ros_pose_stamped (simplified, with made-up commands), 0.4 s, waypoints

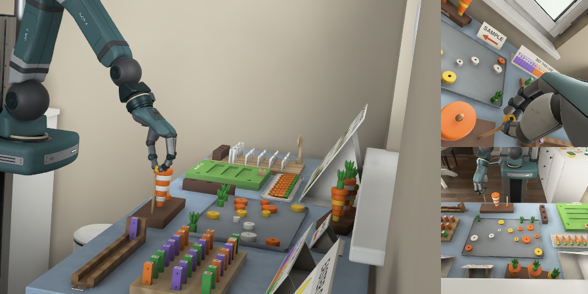R 500 -171 144, 1 0 -100, 92 -39 1, 9, tips 15 35 124, 24 58 125, 6 61 125. Base. Camera 1016 -1806 515, -22 96 -18, 97 24 10
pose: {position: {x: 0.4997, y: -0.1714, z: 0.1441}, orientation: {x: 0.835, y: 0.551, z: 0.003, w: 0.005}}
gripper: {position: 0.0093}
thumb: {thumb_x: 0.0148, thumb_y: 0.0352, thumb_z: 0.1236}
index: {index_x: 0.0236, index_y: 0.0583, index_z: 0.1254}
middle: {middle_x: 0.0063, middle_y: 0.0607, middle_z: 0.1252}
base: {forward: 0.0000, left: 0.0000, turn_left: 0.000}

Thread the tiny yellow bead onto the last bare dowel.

pose: {position: {x: 0.4921, y: -0.1715, z: 0.1418}, orientation: {x: 0.834, y: 0.552, z: -0.001, w: 0.001}}
gripper: {position: 0.0000}
thumb: {thumb_x: 0.0148, thumb_y: 0.0422, thumb_z: 0.1216}
index: {index_x: 0.0226, index_y: 0.0543, index_z: 0.1234}
middle: {middle_x: 0.0063, middle_y: 0.0567, middle_z: 0.1232}
